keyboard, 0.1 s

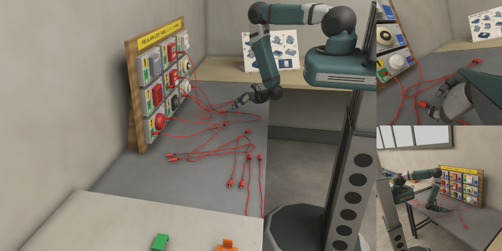R 216 598 1403, -81 58 5, 8 3 100, 14, tips 15 26 124, 15 67 125, 6 43 74. Base. Camera 1442, -2 45 89, 100 4 0

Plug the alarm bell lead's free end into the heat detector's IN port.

> a10 f4 w3 q1
